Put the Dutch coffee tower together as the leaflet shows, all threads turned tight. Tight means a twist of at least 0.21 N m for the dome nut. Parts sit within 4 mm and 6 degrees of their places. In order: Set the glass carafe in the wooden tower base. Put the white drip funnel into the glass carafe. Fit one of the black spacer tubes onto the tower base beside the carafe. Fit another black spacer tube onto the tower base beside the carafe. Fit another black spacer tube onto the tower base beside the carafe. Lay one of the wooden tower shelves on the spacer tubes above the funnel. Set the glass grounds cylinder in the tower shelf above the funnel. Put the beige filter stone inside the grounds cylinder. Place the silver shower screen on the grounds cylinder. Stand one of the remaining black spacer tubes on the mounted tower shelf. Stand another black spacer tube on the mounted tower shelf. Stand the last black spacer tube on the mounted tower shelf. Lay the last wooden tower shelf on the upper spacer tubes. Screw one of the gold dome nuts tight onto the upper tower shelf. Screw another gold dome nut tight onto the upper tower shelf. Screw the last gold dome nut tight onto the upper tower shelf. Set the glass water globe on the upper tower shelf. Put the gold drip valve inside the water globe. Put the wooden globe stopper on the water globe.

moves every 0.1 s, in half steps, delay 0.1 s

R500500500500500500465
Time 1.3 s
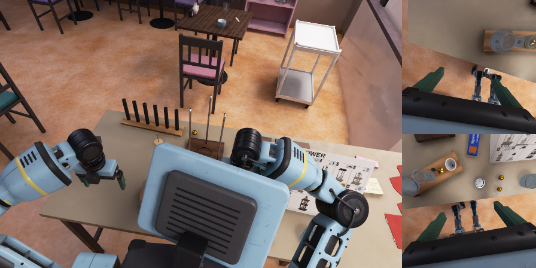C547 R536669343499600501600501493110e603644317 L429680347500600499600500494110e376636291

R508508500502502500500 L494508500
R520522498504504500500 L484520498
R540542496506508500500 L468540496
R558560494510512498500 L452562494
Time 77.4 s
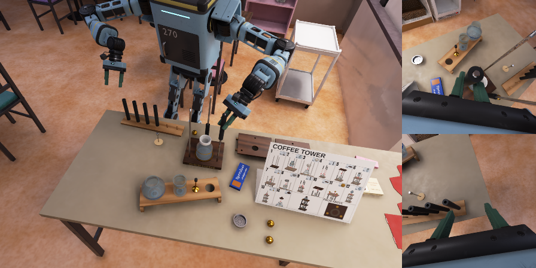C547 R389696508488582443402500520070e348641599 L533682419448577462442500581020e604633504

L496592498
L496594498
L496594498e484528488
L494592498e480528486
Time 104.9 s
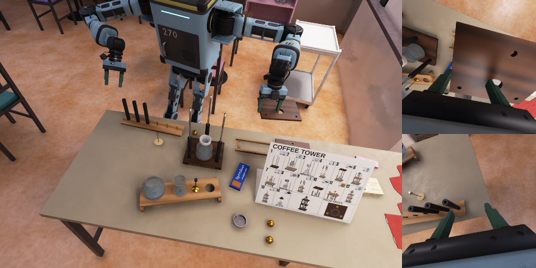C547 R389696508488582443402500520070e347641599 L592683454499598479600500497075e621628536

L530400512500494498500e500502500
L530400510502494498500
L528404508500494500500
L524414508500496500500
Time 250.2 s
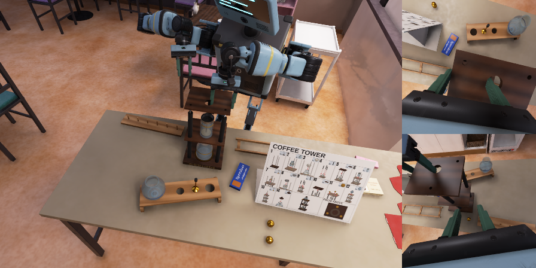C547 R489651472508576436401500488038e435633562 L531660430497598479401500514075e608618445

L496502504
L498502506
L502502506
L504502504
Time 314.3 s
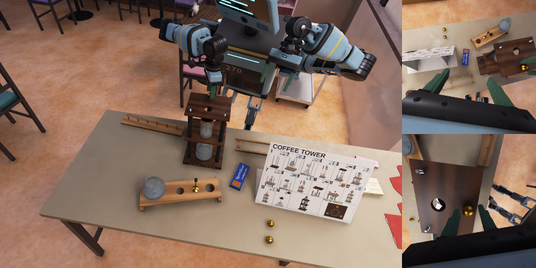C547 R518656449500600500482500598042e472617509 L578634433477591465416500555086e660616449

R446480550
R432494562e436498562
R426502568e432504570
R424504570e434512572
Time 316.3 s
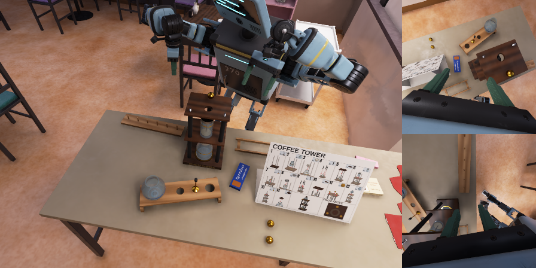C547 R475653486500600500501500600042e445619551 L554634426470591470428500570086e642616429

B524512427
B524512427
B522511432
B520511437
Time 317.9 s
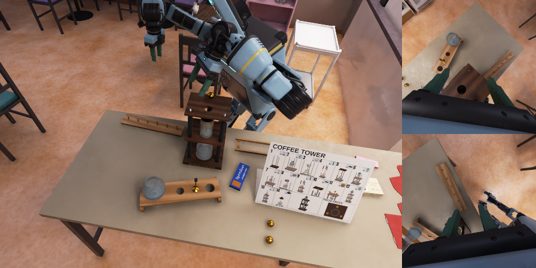C547 R452653512500600500540500592042e452619586 L502634426461591484462500592086e579616392

L518522478
L534538460
L548552446
L556560438
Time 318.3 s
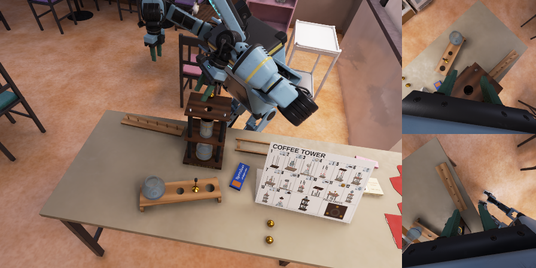C547 R452653512500600500540500592042e452619586 L507641419461591484462500592048e585620389

L558564434
L558566434
L556564434
L556562434
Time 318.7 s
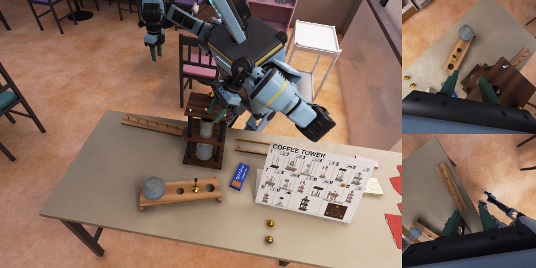C547 R452653512500600500540500592042e452619586 L520655405461591484462500592047e604634385

L558564434
L558564436
L556564436
L556564434
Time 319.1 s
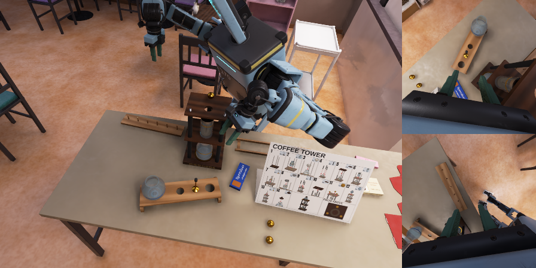C547 R453653512500600500540500592042e452619586 L533669391461591484462500593047e624646388

L556564434
Re500500502 L556564436e562530536
L558564434e554528536
L556562434e546522534
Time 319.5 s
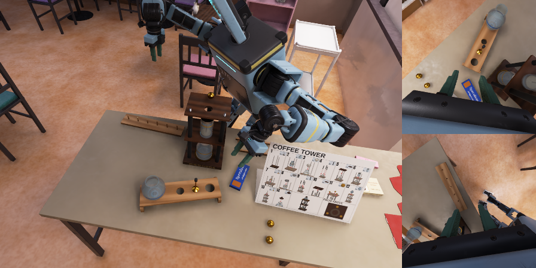C547 R453653512500600500540500592042e452619586 L546684376461591484462500593047e639653396

L558564434e538514532
L556564436e532512528
L556564436e524510524
L556564436e518508518
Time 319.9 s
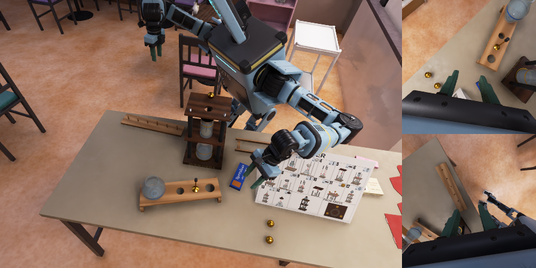C547 R453653512500600500540500592042e452619586 L559698362461591484462500593047e648657403

L556562434e512504512
L558564434e506508508
L556564434
L556564434
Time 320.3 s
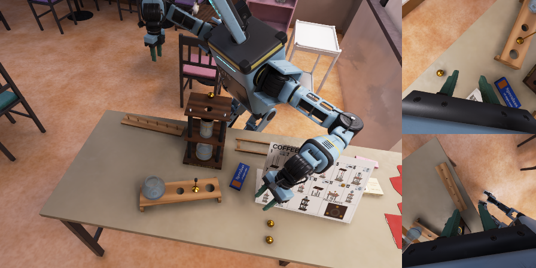C547 R452653512500600500540500592042e452619586 L572713347461591484462500592047e652658406

L554562436
L554560438
L550556442500500500500
L536542456
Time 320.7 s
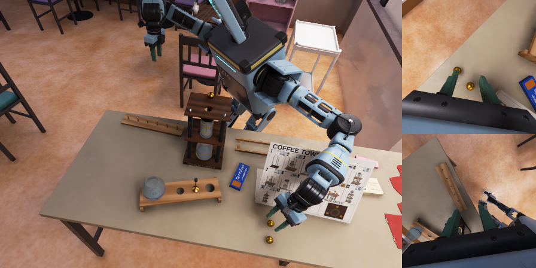C547 R452653512500600500540500592042e452619586 L585727333461591484462500592047e649658404

L522526472
L512512488
L504504496500498500500
hold
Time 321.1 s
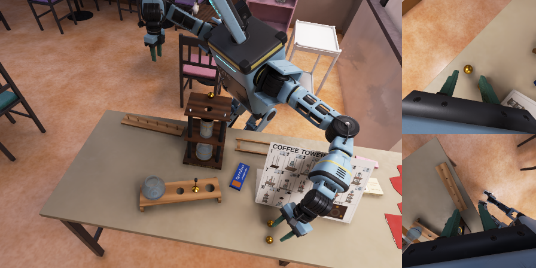C547 R452653512500600500540500592042e452619586 L590732328461591484462500592047e646658401

hold
hold
L498508500
L496520498
L492536496
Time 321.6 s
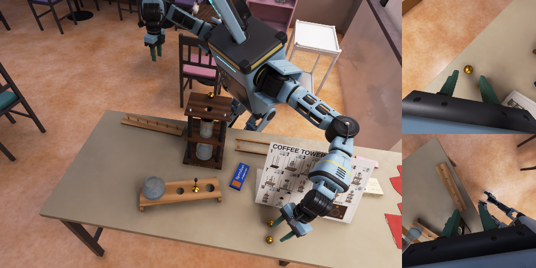C547 R453653512500600500540500592042e452619586 L589732328461591484461500592047e645658401

L488550494
L486554494
L484550494
L486536494
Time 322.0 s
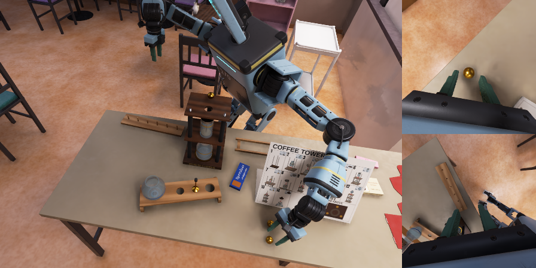C547 R452653512500600500540500592042e452619586 L587742327461591484461500592047e640657396

L490524496
L496512498
hold
hold
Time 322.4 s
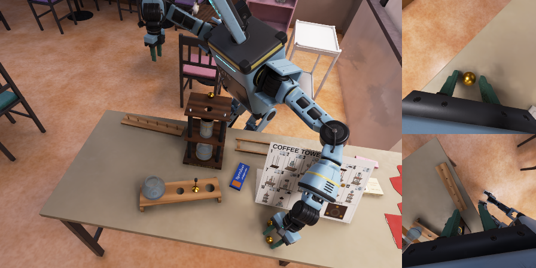C547 R452653512500600500540500592042e452619586 L585748326461591483461500592047e635657393

L500500500500500500476
hold
hold
hold
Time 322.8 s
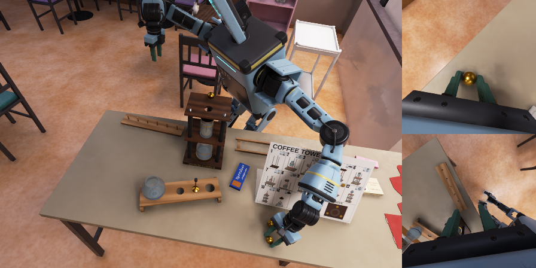C547 R452653512500600500540500592042e452619586 L585748326461591483461500592029e634657393

L500498500
L498488500500500502494
L498476500
L500472502
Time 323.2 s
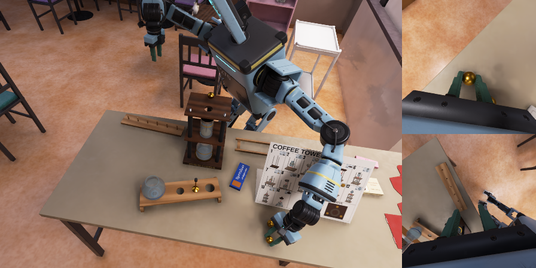C547 R452653512500600500540500592042e452619586 L585746326461590483461500592028e635657394

L502472500
L500482500
L500494500
hold
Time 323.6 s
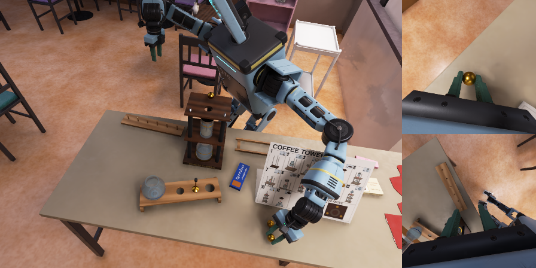C547 R453653512500600500540500592042e452619586 L585742326461590483461500592028e638657395

hold
hold
L492488512500504498500e508492500
L482476526500508498500
L472460546500510500500
